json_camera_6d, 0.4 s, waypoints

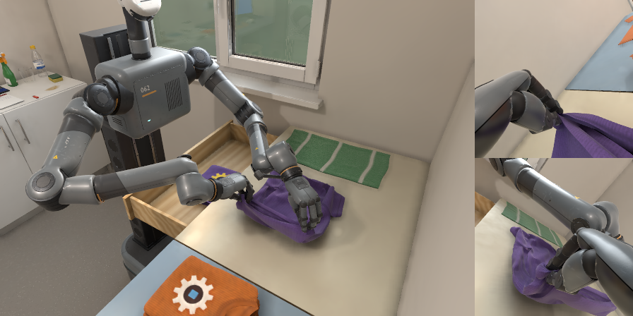R 15 121 991, 36 58 73, 72 -67 17, 0, tips 14 38 123, 24 50 125, 6 52 125, -13 47 121. L 192 192 878, 19 96 19, -35 -11 93, 0, tips 15 -40 124, 24 -51 125, 6 -50 124, -13 -47 121. Base. Camera 911, -2 -82 -57
{"right": {"position": [0.015, 0.121, 0.991], "rotation": [-0.585, -0.462, 0.666, 0.724, -0.667, 0.173], "gripper": 0.000, "thumb": [0.014, 0.038, 0.123], "index": [0.024, 0.050, 0.125], "middle": [0.006, 0.052, 0.125], "ring": [-0.013, 0.047, 0.121]}, "left": {"position": [0.192, 0.192, 0.878], "rotation": [-0.916, 0.241, -0.320, -0.353, -0.110, 0.929], "gripper": 0.000, "thumb": [0.015, -0.040, 0.124], "index": [0.024, -0.051, 0.125], "middle": [0.006, -0.050, 0.124], "ring": [-0.013, -0.047, 0.121]}, "base": [0.000, 0.000, 0.000]}

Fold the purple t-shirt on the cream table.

{"right": {"position": [-0.004, 0.159, 0.986], "rotation": [-0.585, -0.463, 0.666, 0.725, -0.666, 0.174], "gripper": 0.000, "thumb": [0.023, 0.077, 0.102], "index": [0.022, 0.025, 0.111], "middle": [0.006, 0.039, 0.118], "ring": [-0.013, 0.047, 0.121]}, "left": {"position": [0.174, 0.231, 0.872], "rotation": [-0.896, 0.269, -0.353, -0.385, -0.074, 0.920], "gripper": 0.000, "thumb": [0.023, -0.079, 0.102], "index": [0.022, -0.026, 0.112], "middle": [0.006, -0.039, 0.118], "ring": [-0.012, -0.047, 0.121]}, "base": [0.000, 0.000, 0.000]}
